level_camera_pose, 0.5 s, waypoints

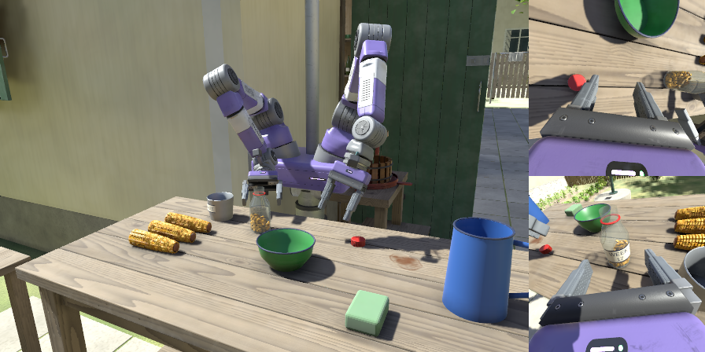R -23 384 1112, -6 34 -94, -100 0 6, 94. L 172 366 955, -43 88 -20, -80 -27 54, 62. Camera 1252, -1 27 96, 100 4 0
R494596528494534406400500506094 L543592489457588480420473554062

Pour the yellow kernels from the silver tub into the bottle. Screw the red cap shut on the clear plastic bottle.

L554595483489599494407492535062
